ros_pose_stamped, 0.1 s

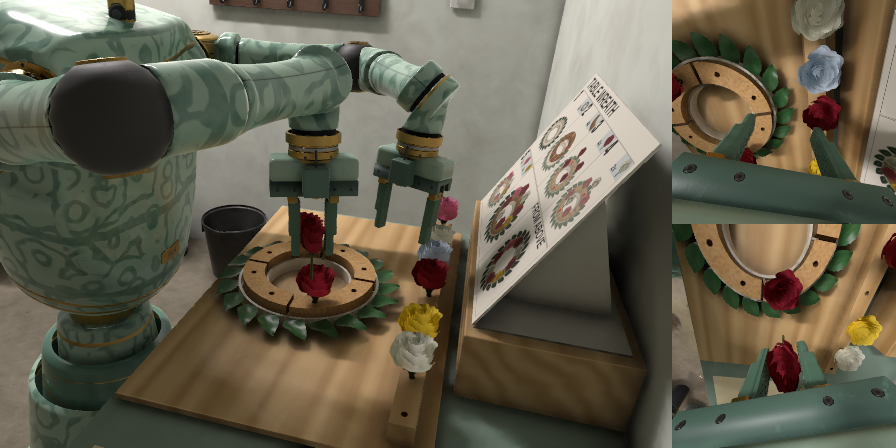R 460 -134 174, 5 -12 -99, 92 39 0, 33. L 558 27 143, -6 -11 -99, 93 -38 -1, 70. Base. Camera 647 -760 523, -22 87 -44, 96 26 5
right_pose: {position: {x: 0.4599, y: -0.1344, z: 0.1742}, orientation: {x: 0.552, y: 0.831, z: -0.034, w: 0.055}}
right_gripper: {position: 0.0328}
left_pose: {position: {x: 0.5584, y: 0.0269, z: 0.1434}, orientation: {x: 0.828, y: 0.557, z: -0.056, w: 0.029}}
left_gripper: {position: 0.0702}
base: {forward: 0.0000, left: 0.0000, turn_left: 0.000}

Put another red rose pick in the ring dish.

right_pose: {position: {x: 0.4158, y: -0.0998, z: 0.1768}, orientation: {x: 0.552, y: 0.831, z: -0.034, w: 0.051}}
right_gripper: {position: 0.0300}
left_pose: {position: {x: 0.5993, y: 0.0130, z: 0.1372}, orientation: {x: 0.827, y: 0.558, z: -0.051, w: 0.034}}
base: {forward: 0.0002, left: 0.0001, turn_left: 0.000}
